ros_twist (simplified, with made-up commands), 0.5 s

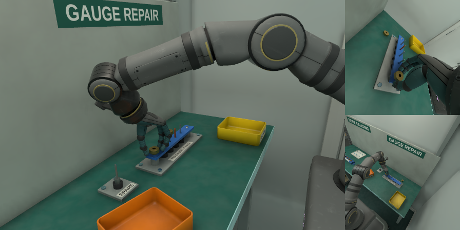R 524 110 853, 0 0 -100, -38 -93 0, 30, tips 12 18 104, 20 61 105, 5 61 105. Base. Camera 199 552 1142, 48 -80 -35, -86 -51 -3

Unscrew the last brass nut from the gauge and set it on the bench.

twist: {linear: {x: 0.000, y: -0.001, z: 0.000}, angular: {x: 0.01, y: 0.01, z: 0.25}}
gripper: {position: 0.018}
thumb: {thumb_x: 0.002, thumb_y: 0.025, thumb_z: -0.005}
index: {index_x: -0.001, index_y: -0.013, index_z: -0.001}
middle: {middle_x: 0.000, middle_y: -0.016, middle_z: -0.003}
cmd_vel: {linear: {x: 0.000, y: 0.000}, angular: {z: 0.000}}
